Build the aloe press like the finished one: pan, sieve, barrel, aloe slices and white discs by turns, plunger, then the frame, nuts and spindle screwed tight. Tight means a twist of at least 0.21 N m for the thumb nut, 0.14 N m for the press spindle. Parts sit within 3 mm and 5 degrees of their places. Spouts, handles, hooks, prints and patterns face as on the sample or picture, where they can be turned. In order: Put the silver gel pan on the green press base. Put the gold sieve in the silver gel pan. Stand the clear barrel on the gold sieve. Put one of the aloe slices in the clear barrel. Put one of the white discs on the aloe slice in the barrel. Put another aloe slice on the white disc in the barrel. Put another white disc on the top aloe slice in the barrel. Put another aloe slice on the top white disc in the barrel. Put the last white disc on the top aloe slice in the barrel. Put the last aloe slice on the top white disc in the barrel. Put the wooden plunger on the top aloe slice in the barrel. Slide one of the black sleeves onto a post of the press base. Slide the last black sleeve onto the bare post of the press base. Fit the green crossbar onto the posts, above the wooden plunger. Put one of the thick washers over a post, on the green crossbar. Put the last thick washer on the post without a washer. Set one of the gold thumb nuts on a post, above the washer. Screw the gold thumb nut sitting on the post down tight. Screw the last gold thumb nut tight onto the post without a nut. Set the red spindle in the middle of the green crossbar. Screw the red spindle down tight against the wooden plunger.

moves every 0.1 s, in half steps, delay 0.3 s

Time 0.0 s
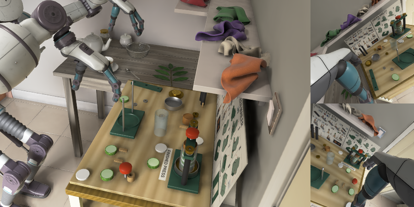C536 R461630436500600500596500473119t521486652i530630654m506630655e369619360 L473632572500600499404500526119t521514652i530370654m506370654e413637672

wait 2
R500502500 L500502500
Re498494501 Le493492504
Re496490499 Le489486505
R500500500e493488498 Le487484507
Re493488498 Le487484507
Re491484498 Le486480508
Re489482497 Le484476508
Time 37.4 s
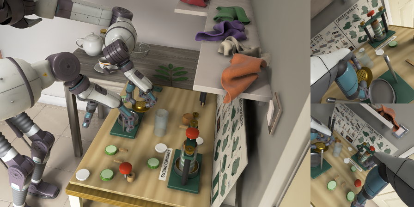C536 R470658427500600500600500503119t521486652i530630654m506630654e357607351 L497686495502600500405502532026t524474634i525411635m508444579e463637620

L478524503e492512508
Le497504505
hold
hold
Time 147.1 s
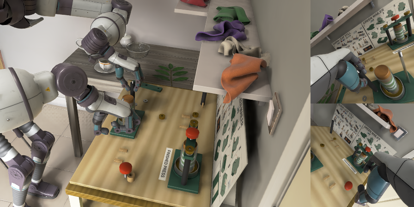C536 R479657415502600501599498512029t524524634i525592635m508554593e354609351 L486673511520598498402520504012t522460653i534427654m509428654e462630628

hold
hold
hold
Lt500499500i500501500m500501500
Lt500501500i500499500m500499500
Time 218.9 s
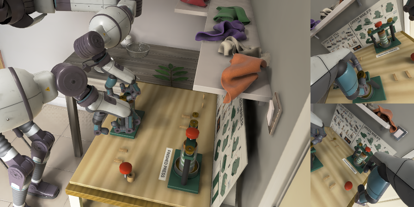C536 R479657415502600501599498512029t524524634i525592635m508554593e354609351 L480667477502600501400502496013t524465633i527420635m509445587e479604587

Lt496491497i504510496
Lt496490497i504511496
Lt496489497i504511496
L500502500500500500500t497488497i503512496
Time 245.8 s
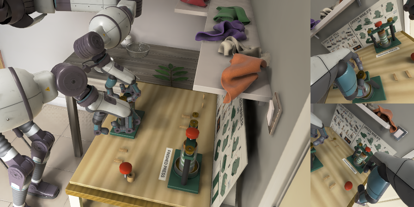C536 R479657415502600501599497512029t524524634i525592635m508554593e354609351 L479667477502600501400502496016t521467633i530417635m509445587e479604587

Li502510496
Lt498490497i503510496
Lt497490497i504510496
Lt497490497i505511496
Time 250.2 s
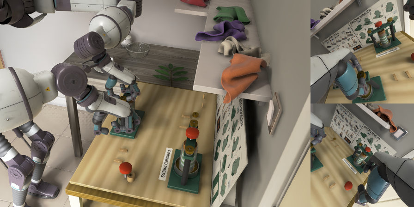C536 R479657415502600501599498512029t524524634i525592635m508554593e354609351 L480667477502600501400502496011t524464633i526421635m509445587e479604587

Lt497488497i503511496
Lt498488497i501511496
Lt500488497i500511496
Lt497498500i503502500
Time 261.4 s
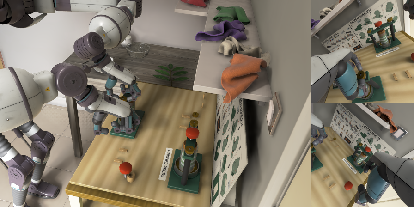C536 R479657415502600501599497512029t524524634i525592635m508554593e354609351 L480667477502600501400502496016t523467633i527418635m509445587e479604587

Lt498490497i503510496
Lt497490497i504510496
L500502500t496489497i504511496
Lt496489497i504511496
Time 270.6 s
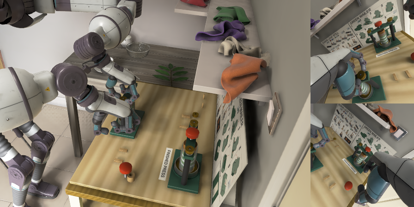C536 R479657415502600501599498512029t524524634i525592635m508554593e354609351 L479668477502600501400502496006t508461634i542425635m509445587e479605587

Lt509500500i491500500
Lt504496499i496505499
Lt502491498i500510498
Lt501490498i501510498
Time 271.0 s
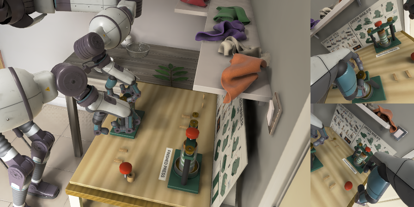C536 R479657415502600501599497512029t524524634i525592635m508554593e354609351 L480668477502600501400502496015t520467633i530418635m509445587e479605587

Lt499492498i502509497
Lt498492498i503509497
Lt497491497i504510496
Lt496490497i504510496
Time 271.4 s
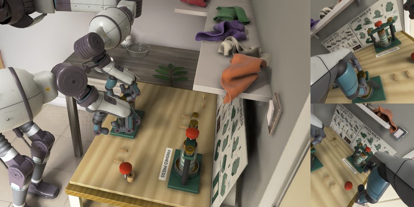C536 R479657415502600501599498512029t524524634i525592635m508554593e354609351 L480668477502600501400502496011t524464633i526421635m509445587e479605587

Lt496490497i504511496
Lt496489497i504511496
Lt497488497i503512496
Lt498487497
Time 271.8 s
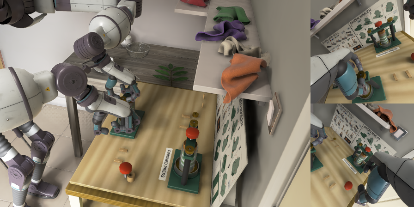C536 R479657415502600501599497512029t524524634i525592635m508554593e354609351 L480668477502600501400502496010t520463633i530421635m509445587e479604587

Lt499488497i498510496
Lt500493498i499506497
Lt497499499i502501499
Lt495502499i503497500
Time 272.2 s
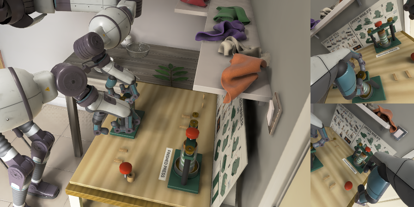C536 R479657415502600501599497512029t524524634i525592635m508554593e354609351 L479667477502600501400502496006t514461634i538425635m509445587e479604587

Lt498504499i501495500
Lt505505500i496494500
Lt511505500i489494500
Lt514504500i487495500
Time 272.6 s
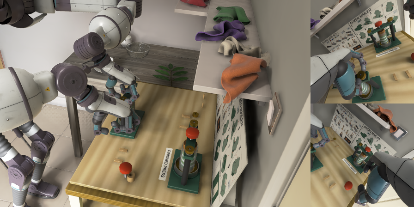C536 R479657415502600501599498512029t524524634i525592635m508554593e354609351 L479668477502600501400502496005t509460633i541426635m509445587e479605587

Lt498500500i501500500
Lt501501500i499499500m500501503
Lt505502500i496497500m500501506
Lt507502500
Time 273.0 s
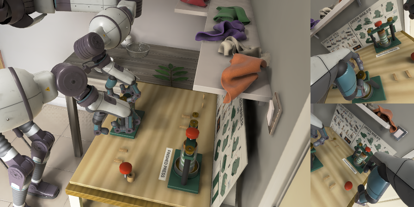C536 R479657415502600501599498512029t524524634i525592635m508554593e354609351 L480668477502600501400502496015t519466633i531418635m509445587e479605587

Lt504496500i496504500
Li498505500
Li499505500
Lt500501500i499500500
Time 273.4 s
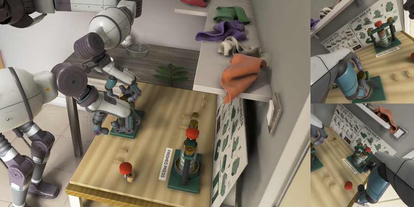C536 R479657415502600501599498512029t524524634i525592635m508554593e354609351 L480668477502600501400502496017t523468633i528415635m509446592e479605587

Lt500499499i500502499m500500499
Lt501496498i501505498m500501496
Lt501494498i501506498
Lm500500496
Lt500493498i501506498m500500496
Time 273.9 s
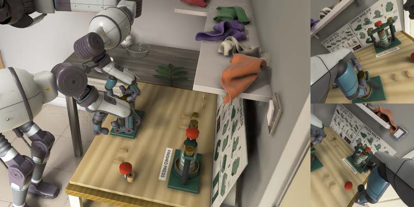C536 R479657415502600501599498512029t524524634i525592635m508554593e354609351 L480668477502600501400502496013t524466633i526419635m509446592e479605587

Lm500500496
Li501507498m500500496
Lm500500496
hold
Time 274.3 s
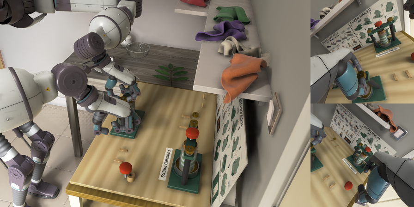C536 R479657415502600501599498512029t524524634i525592635m508554593e354609351 L480668477502600501400502496011t524465633i526420635m509446586e479605587

Lm500500497
hold
Lm500499498
hold
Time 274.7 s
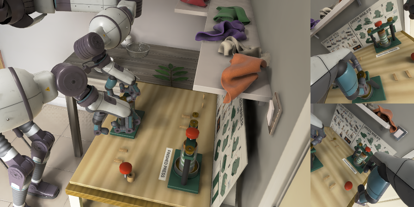C536 R479657415502600501599498512029t524524634i525592635m508554593e354609351 L480668477502600501400502496011t524464633i526421635m509446582e479605587

Lm500498498
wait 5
Lt501496499i501503499m500500501
Lt500502500i500496500m500500503
Lt500503500i500495500m500500504
hold
Lm500500503
hold
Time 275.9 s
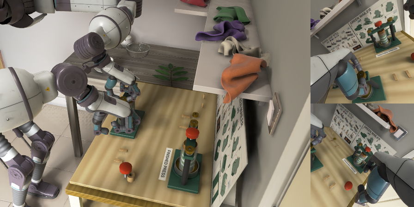C536 R479657415502600501599498512029t524524634i525592635m508554593e354609351 L479668477502600501400502496013t524465633i526419635m509444580e479605587

Lt500499500i500501500
Lt500497499i500505499m500500501
Lt501493498i501509498m500500501
Lt501490497i501511497m500500502
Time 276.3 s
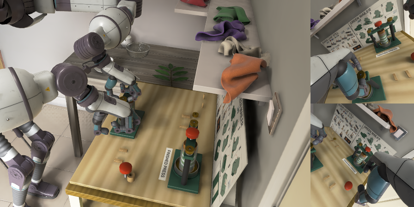C536 R479657415502600501599498512029t524524634i525592635m508554593e354609351 L480668477502600501400502496017t524467633i526416635m509444584e479605587

Lt499491498i502510498
Lt498491498
Lt497491497i504509496
Lt496490497i504510496
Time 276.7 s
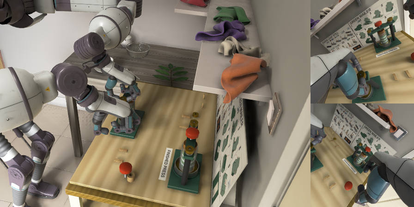C536 R479657415502600501599498512029t524524634i525592635m508554593e354609351 L480668477502600501400502496013t524465632i526420635m509444585e479605587

Lt495489497i505510496
Lt495489497i504511496
Lt495488497i503511496
Lt496487497i502512496
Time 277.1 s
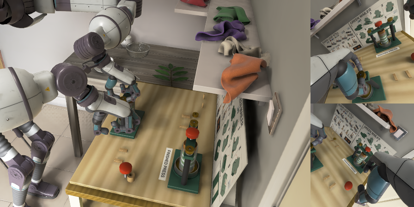C536 R479657415502600501599497512029t524524634i525592635m508554593e354609351 L479668477502600501400502495011t522464633i530421636m509444586e479605587

Lt497487497
Lt498491497i499507497m500500501
Lt496496498i501501499
Lt492501499i503496500
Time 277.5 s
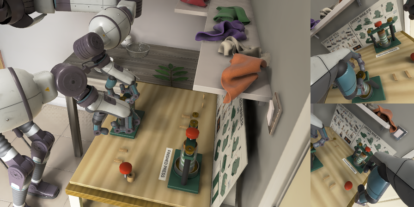C536 R479657415502600501599497512029t524524634i525592635m508554593e354609351 L479668476502600501400502495007t516461634i538425635m509444586e479605587

Lt493502499i503495500
Lt500504500i498493501
Lt509505500i491493501
Lt514505500i487494500
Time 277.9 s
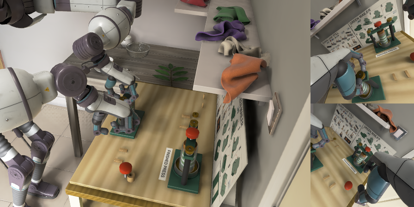C536 R479657415502600501599497512029t524524634i525592635m508554593e354609351 L479668477502600501400502496005t510461634i541426635m509444587e479605587

Lt501500500i499500500
Lt499500500i500499500m500501502
Lt506503500i495498500m500501505
Li492497500m500501505
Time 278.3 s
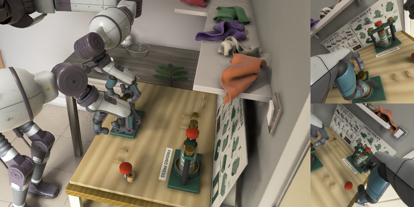C536 R479657415502600501599498512029t524524634i525592635m508554593e355609351 L480668477502600501400502496015t517466633i533417636m509444587e479605587

Lt506497500i494503499
Lt502495500i498505500
Li500505500m500500501
Lt500502500i500505500
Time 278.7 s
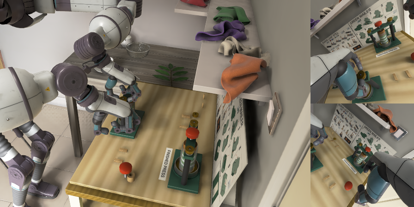C536 R479657415502600501599498512029t524524634i525592635m508554593e354609351 L480668477502600501400502496018t522468633i528415636m509445591e479605587

Lt501498498i501503498
Lt501491496i501509495m500500496
Lt502484494i503514493
Lt502484494i503515493m500500496
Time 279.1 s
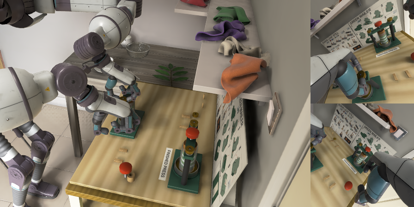C536 R479657415502600501599497512029t524524634i525592635m508554593e354609351 L479668477502600501400502496013t524465634i526420636m509445593e479605587

L500500500500502500500t502483493i503517492m500500496
L500500498500514500500m500500496
L500500498500524500500m500500496
L500500500500528500500m500500496
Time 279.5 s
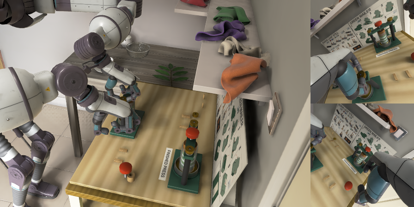C536 R479657415502600501599498512029t524524634i525592635m508554593e354609351 L480668477502600501400502496010t524464633i527421635m509445589e479605587

L502500498500530500500
L502500498500530502500m500500496e494490538
L502500498498528500500
L502500498498522500500
